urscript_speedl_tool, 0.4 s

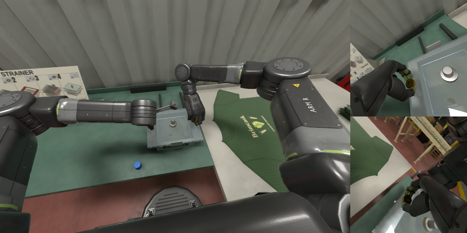R 99 447 351, 0 100 -1, 41 -1 -91, 21, tips 17 28 124, 23 63 124, 6 65 125, -10 40 65, -21 40 58. L -115 446 319, 0 100 0, 41 0 -91, 25, tips 15 -25 124, 23 -65 125, 6 -65 125, -10 -40 66, -21 -39 60. Base. Head -9 49. Camera 555, 0 77 63, 100 0 0

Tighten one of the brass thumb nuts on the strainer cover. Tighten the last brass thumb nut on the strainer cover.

speedl(in_tool([0.001, 0.002, -0.001, 0.00, 0.00, 0.06]), a=5) # right
rq_move(243) # right
set_thumb([0.000, 0.011, -0.004]) # right
set_index([-0.002, -0.010, 0.000]) # right
set_middle([-0.001, -0.009, -0.002]) # right
set_ring([0.000, 0.000, -0.006]) # right
set_little([0.002, 0.003, -0.006]) # right
speedl(in_tool([0.000, 0.000, -0.001, 0.00, -0.01, 0.06]), a=5) # left
rq_move(242) # left
set_thumb([0.007, -0.072, -0.034]) # left
set_index([-0.004, 0.036, -0.013]) # left
set_middle([-0.002, 0.035, -0.018]) # left
set_ring([0.000, 0.000, -0.012]) # left
set_little([0.000, 0.000, -0.006]) # left
set_base([0.000, 0.000, 0.000])
set_head([0.00, 0.00])
